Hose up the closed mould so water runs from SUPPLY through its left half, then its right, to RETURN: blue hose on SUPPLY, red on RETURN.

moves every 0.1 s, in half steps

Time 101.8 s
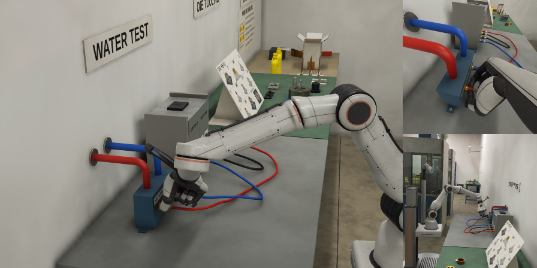C521 R469686576455589508533508594000t520553654i526582657m509564589r486562580l469559573e591601551

R507498499498500499500
Rt508530482i506469479r499500499l500500499
hold
Rt508532480i507468477
hold
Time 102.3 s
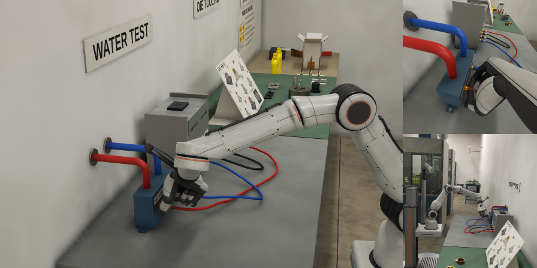C521 R470686576455589507533509594000t521553654i526582657m509564589r485561579l469559572e591601551

R502498501
hold
hold
R504498500
R502498501
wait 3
Rt508531481i507469479
R504498500t503516492i503484491r501500500l499500500
Rt500499500i500499500
R507498499i500501500
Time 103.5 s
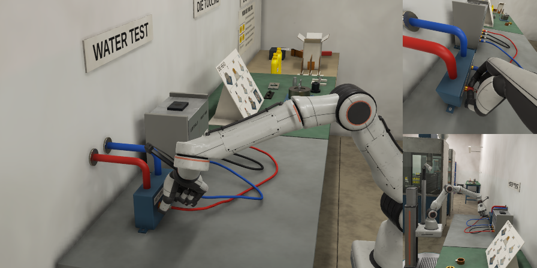C521 R470686576455589507533509594000t520552654i525582657m509564589r486561579l467559572e591601551

Rt500498500i500502500
Rt500498500i500502500r499500500l501500500
Rt500497500i500503500
Rt502494500i499506499m500498507r500498506l502498503
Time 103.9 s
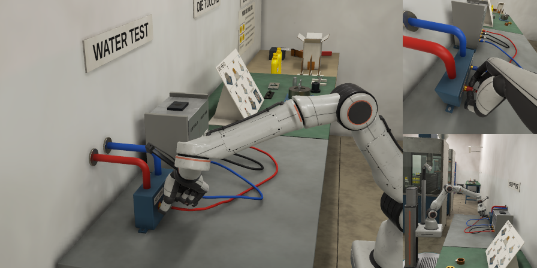C521 R470686576455589507533509594003t521550654i525585658m509564589r486561579l468559572e592601551

Ri499505499m500497510r500498505l502496505
Rt503497500i500502499m500498511r500496506l501499506
Rm500500509r500498507l501499504
R504496502i500499500m500500503r500499507
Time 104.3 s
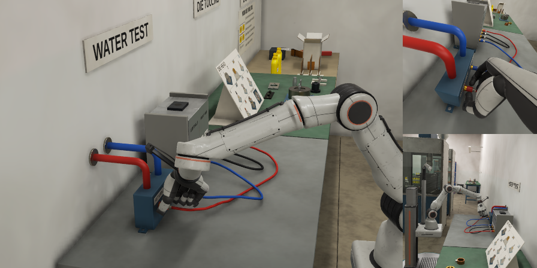C521 R470686575455589507533509594010t523544654i525590657m509561600r486557586l469557577e592601551

R506492501m500500503r500500506l500500502
R514480499m500501502l500500502
R524466497m500501503r500500502l500500502
R540450494l501500502
